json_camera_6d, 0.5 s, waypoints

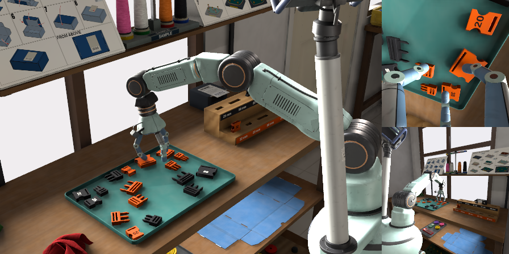R -111 92 1652, 19 92 35, -49 -22 84, 75, tips 0 -45 146, 39 23 146, -40 23 146. Base. Camera 879, -1 -89 -46
{"arm": {"position": [-0.111, 0.092, 1.652], "rotation": [-0.850, 0.332, -0.409, -0.492, -0.218, 0.843], "gripper": 0.075, "thumb": [0.000, -0.045, 0.146], "index": [0.039, 0.023, 0.146], "middle": [-0.040, 0.023, 0.146]}, "base": [0.000, 0.000, 0.000]}

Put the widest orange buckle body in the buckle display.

{"arm": {"position": [-0.093, 0.107, 1.630], "rotation": [-0.850, 0.334, -0.408, -0.490, -0.215, 0.845], "gripper": 0.076, "thumb": [0.000, -0.045, 0.146], "index": [0.040, 0.023, 0.146], "middle": [-0.039, 0.023, 0.146]}, "base": [0.000, 0.000, 0.000]}
